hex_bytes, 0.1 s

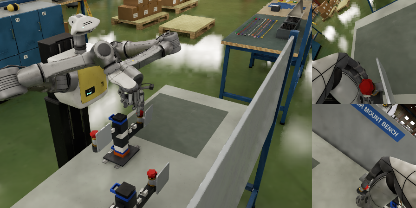R -98 583 1005, 0 100 0, 86 0 -51, 11, tips 15 32 134, 17 70 135, 7 47 80, -11 44 71. L -76 783 1287, -1 98 -21, -7 -21 -97, 42, tips 14 -21 134, 25 -79 136, 6 -78 136, -11 -46 61. Base. Camera 940, 1 50 87, 100 -1 0

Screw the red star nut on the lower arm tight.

800800800800800800E6F8008008008008008008008008008008008008008008007C68A159A8E680080080080080080080080080080080E818800800800
